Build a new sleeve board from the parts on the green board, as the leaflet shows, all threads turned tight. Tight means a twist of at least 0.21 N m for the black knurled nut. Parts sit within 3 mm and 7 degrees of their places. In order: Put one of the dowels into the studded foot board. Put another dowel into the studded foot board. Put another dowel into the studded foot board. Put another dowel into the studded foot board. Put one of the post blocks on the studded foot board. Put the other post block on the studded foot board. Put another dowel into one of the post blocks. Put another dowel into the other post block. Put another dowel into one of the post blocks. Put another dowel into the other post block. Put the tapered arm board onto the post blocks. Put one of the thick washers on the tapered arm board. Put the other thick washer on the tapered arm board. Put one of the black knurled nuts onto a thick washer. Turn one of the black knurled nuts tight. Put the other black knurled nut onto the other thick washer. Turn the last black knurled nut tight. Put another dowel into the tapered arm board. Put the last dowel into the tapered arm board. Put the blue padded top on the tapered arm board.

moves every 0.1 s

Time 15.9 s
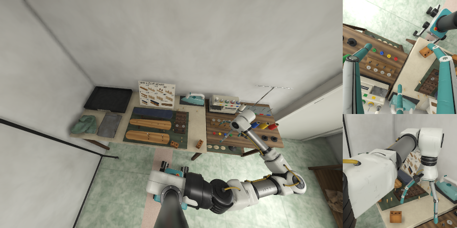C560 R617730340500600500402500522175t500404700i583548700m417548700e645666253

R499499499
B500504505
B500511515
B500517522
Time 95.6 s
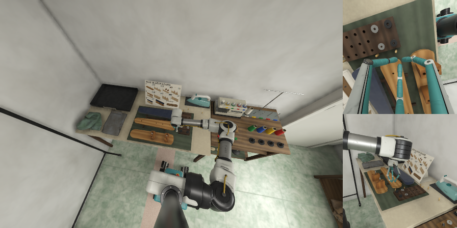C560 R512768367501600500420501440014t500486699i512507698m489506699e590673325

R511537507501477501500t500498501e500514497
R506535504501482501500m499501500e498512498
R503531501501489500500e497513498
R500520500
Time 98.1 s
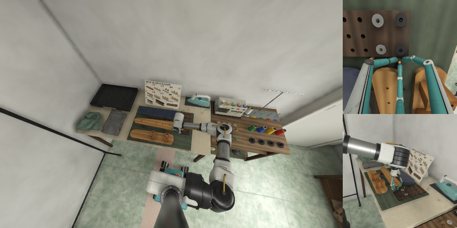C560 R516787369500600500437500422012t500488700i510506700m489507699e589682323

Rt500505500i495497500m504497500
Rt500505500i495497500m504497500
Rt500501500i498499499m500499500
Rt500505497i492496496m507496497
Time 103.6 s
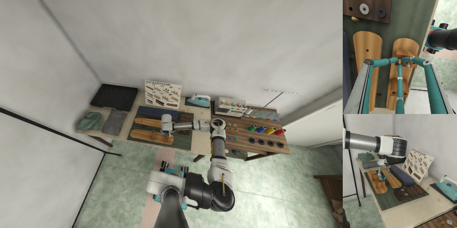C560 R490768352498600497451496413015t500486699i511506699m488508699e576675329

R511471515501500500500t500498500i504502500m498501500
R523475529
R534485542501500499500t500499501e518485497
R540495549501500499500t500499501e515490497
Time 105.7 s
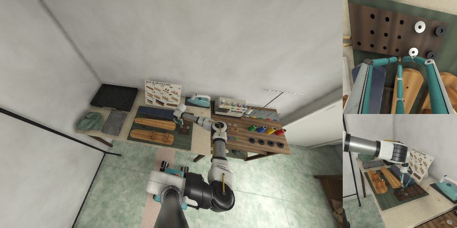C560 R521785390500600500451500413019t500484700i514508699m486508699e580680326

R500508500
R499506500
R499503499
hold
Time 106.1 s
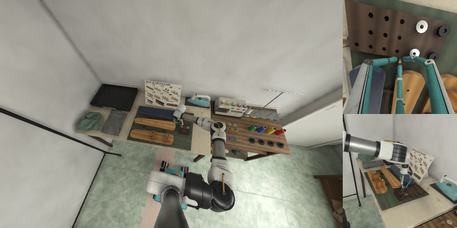C560 R521787390500600500451500413019t500484700i514508699m486508699e579681326

R499500499
hold
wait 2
Rt500505500i496498500m504498500
hold
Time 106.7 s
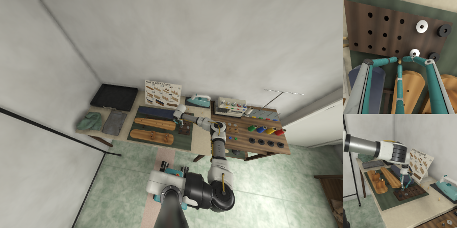C560 R521788390500600500451500413018t500485700i514508699m487508699e579681326

Rt500505500i496498500
Rt500505500i496498500m504498500
Rt500505500i496498500m504498500
Rt500505500i496498500m504498500
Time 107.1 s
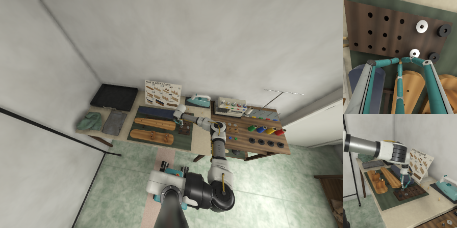C560 R521788390500600500451500413008t500491700i510506700m491506700e579681326

Rt500504498i495497498m504497498
Rt500508496i488493495m511493495
Rt500513494i482490492m517489492
Ri483490492m517490492
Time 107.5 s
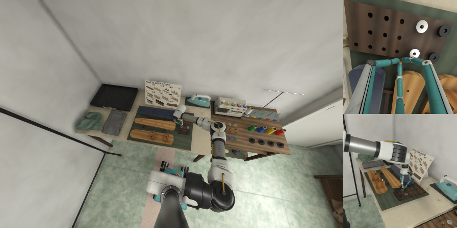C560 R521788390500600500451500413005t500493699i508505699m492505699e579681326

R499493499i483490492
R499482499
R497467498
R491453496
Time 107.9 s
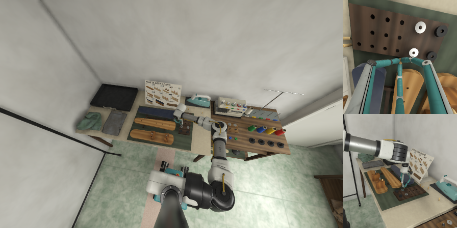C560 R521783390500600501451500413004t500493699i508505699m492505699e580679327

R481447491499500500500
R470446486
R459453481e488476509
R451460477499500500500e482481509
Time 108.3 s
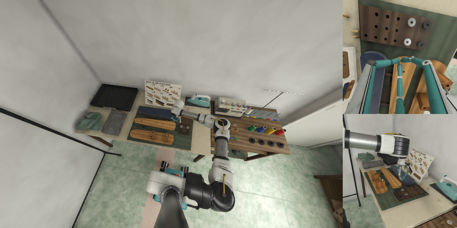C560 R512766386500600500451500413004t500493699i508505699m492505699e581670328

R446468475i482491492m517492493e477484509
R443474473498500501500e472490509
R441479472e467494509
R440483472e464496508
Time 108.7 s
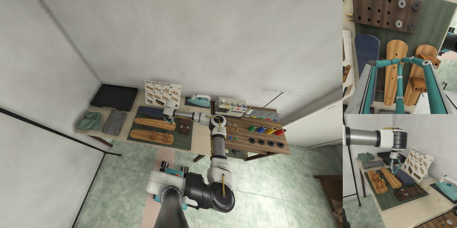C560 R497757379499600499451499413004t500493699i508505699m492505699e572666332

R439487472499500501500e461499507
R438491472499500501500e457500506
R438495471
R438500471499500501500
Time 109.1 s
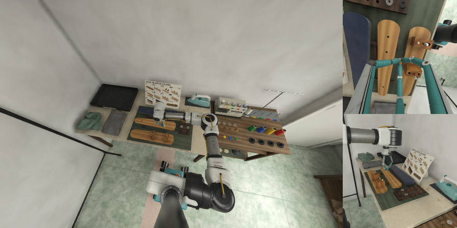C560 R474753368498600497451497413004t500493699i508505699m492505699e558665333

R440506472
R444513474499500501500
R455520478
R472524486
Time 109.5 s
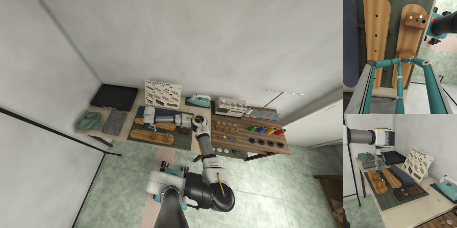C560 R456757359498600496452496413004t500493699i508505699m492505699e544669333

R487522493500500500500
hold
hold
Rt500511496m518493492
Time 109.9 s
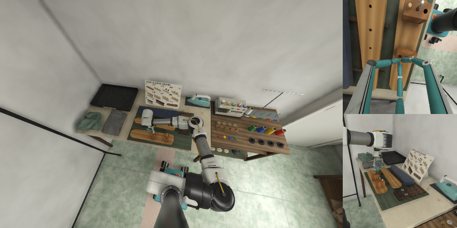C560 R453763358498600496452495413004t500493699i508505699m492505699e540673332

hold
hold
hold
hold
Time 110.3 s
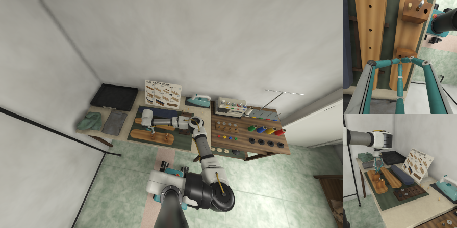C560 R453763358498600496452495413004t500493699i508505699m492505699e541673332

R501499499
hold
hold
Rt500510496i481492491m517491492
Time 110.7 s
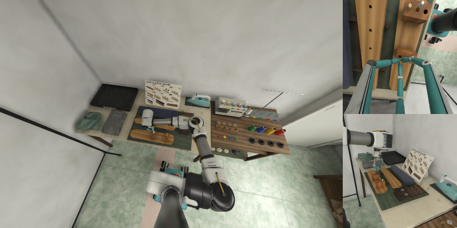C560 R453763358498600496452495413004t500494699i509504699m493506699e541673332

hold
Ri480494492m516490493
hold
hold
